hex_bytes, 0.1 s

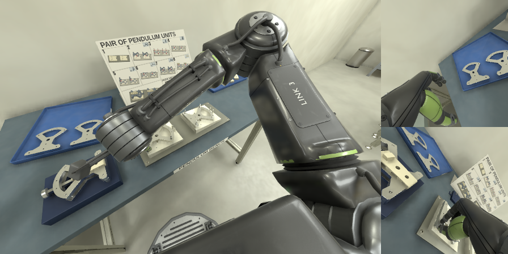R -143 352 240, 17 97 17, -58 -4 82, 0, tips 15 37 125, 16 55 127, 6 43 68, -10 41 61, -21 40 55. L -582 227 140, 0 100 1, 57 0 -82, 80, tips 15 1 124, 24 -95 125, 7 -94 125, -10 -40 66, -22 -39 60. Base. Camera 408, 0 73 68, 100 0 0

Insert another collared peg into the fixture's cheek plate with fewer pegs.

800800800800800800FEE7FA7DF8067FF82180680080080080080080080080080080080080080080080029A800800800800800800800800800800800800800800800800800800
